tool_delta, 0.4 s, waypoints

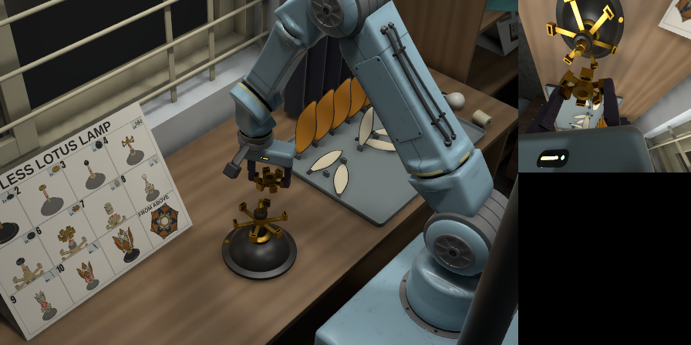R 9 955 1038, 0 100 0, -96 0 27, 61. Base. Camera 1139, 1 67 74, 100 -2 0

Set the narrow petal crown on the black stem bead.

R516505500500501501490
